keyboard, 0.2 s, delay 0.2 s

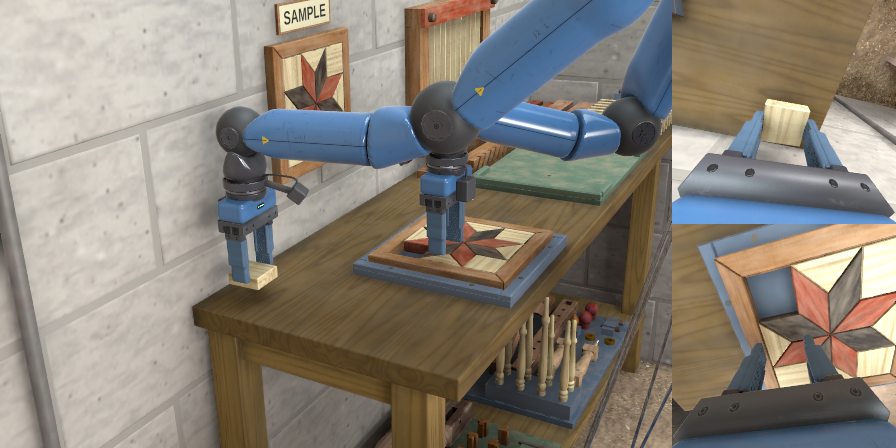R 163 518 1260, 0 100 0, 56 0 83, 54. L -154 526 1196, 0 100 0, -49 0 -87, 56. Base. Camera 580, -1 36 93, 100 4 0

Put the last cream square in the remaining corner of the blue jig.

R> d23 r1 w50 e13 L> d46 r2 w18 x4
